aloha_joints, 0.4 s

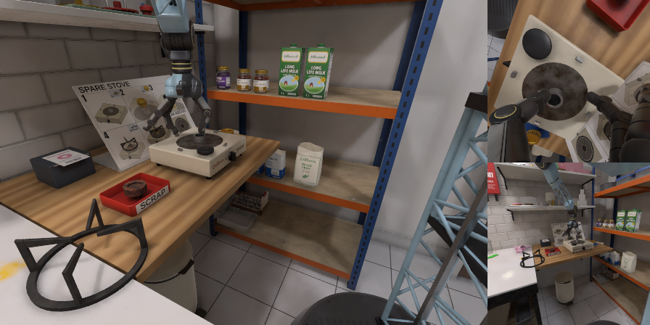R joints 1 84 -46 88 -100 -47 89, 646 -369 132, 0 0 -100, 99 15 0, 66, tips 0 -46 176, 30 125 157, 0 43 178, -30 124 157. Torso joints 819. Base. Camera 379 395 379, 9 -90 -43, -99 -10 1
[0.016, 1.467, -0.801, 1.534, -1.752, -0.816, 1.554, 0.43, 0.000, -0.046, 0.176, 0.030, 0.125, 0.157, 0.000, 0.043, 0.178, -0.030, 0.124, 0.157, 0.819, 0.000, 0.000, 0.000]

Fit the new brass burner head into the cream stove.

[0.159, 1.517, -0.844, 1.435, -1.764, -0.860, 1.593, 0.46, 0.000, -0.048, 0.176, 0.030, 0.124, 0.158, 0.000, 0.045, 0.178, -0.030, 0.125, 0.158, 0.819, 0.000, 0.000, 0.000]
